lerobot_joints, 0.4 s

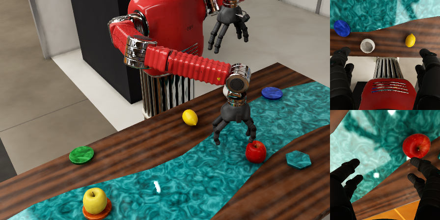R joints 111 21 -112 65 109 -81 -20, 651 -158 134, -1 -1 -100, 50 86 -1, 96, tips 18 -56 146, 18 56 147, -18 56 147, -18 -56 146. L joints 127 23 -86 107 -59 97 -4, 394 35 333, 0 0 -100, 0 -100 0, 126, tips 18 74 147, 18 -74 147, -18 -74 147, -18 74 147. Torso joints 336. Camera 1339 -845 955, -69 42 -59, 55 83 -5
{"right_j1.pos": 110.8, "right_j2.pos": 21.2, "right_j3.pos": -111.9, "right_j4.pos": 65.5, "right_j5.pos": 108.7, "right_j6.pos": -80.9, "right_j7.pos": -19.5, "right_grip.pos": 76, "right_thumb_x.pos": 18.4, "right_thumb_y.pos": -55.7, "right_thumb_z.pos": 146.5, "right_index_x.pos": 18.4, "right_index_y.pos": 55.9, "right_index_z.pos": 146.5, "right_middle_x.pos": -18.4, "right_middle_y.pos": 55.6, "right_middle_z.pos": 146.5, "right_ring_x.pos": -18.4, "right_ring_y.pos": -55.8, "right_ring_z.pos": 146.2, "left_j1.pos": 127.1, "left_j2.pos": 23.5, "left_j3.pos": -86.2, "left_j4.pos": 106.6, "left_j5.pos": -59.0, "left_j6.pos": 96.6, "left_j7.pos": -4.2, "left_grip.pos": 100, "left_thumb_x.pos": 18.4, "left_thumb_y.pos": 74.0, "left_thumb_z.pos": 146.6, "left_index_x.pos": 18.4, "left_index_y.pos": -74.0, "left_index_z.pos": 146.6, "left_middle_x.pos": -18.4, "left_middle_y.pos": -74.0, "left_middle_z.pos": 146.6, "left_ring_x.pos": -18.4, "left_ring_y.pos": 74.1, "left_ring_z.pos": 146.5, "t1.pos": 336.1}

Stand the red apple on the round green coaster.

{"right_j1.pos": 107.1, "right_j2.pos": 7.6, "right_j3.pos": -110.7, "right_j4.pos": 51.4, "right_j5.pos": 109.8, "right_j6.pos": -81.4, "right_j7.pos": -19.3, "right_grip.pos": 76, "right_thumb_x.pos": 18.4, "right_thumb_y.pos": -55.9, "right_thumb_z.pos": 146.4, "right_index_x.pos": 18.4, "right_index_y.pos": 56.3, "right_index_z.pos": 146.5, "right_middle_x.pos": -18.4, "right_middle_y.pos": 55.8, "right_middle_z.pos": 146.5, "right_ring_x.pos": -18.4, "right_ring_y.pos": -56.2, "right_ring_z.pos": 146.2, "left_j1.pos": 127.1, "left_j2.pos": 23.4, "left_j3.pos": -86.1, "left_j4.pos": 106.5, "left_j5.pos": -59.0, "left_j6.pos": 96.7, "left_j7.pos": -4.2, "left_grip.pos": 100, "left_thumb_x.pos": 18.4, "left_thumb_y.pos": 74.0, "left_thumb_z.pos": 146.6, "left_index_x.pos": 18.4, "left_index_y.pos": -74.0, "left_index_z.pos": 146.6, "left_middle_x.pos": -18.4, "left_middle_y.pos": -74.0, "left_middle_z.pos": 146.6, "left_ring_x.pos": -18.4, "left_ring_y.pos": 74.1, "left_ring_z.pos": 146.5, "t1.pos": 336.0}
